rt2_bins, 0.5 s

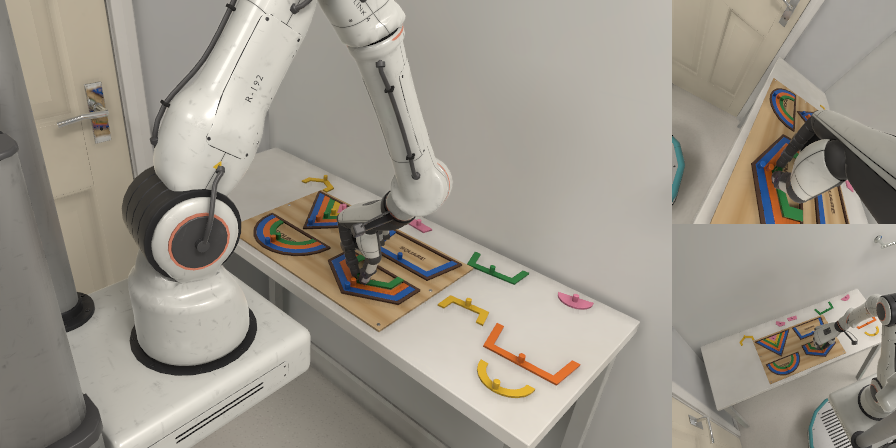R 469 63 34, 6 2 -100, 21 98 4, 0, tips 21 50 176, 23 77 178, 9 64 90, -14 60 80, -31 60 73. Base. Camera -235 -553 690, 62 60 -51, 71 -70 3

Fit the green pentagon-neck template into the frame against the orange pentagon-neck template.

0 129 128 127 127 145 128 255 128 128 128 128 128 128 128 128 128 128 128 128 128 128 128 128 128 128
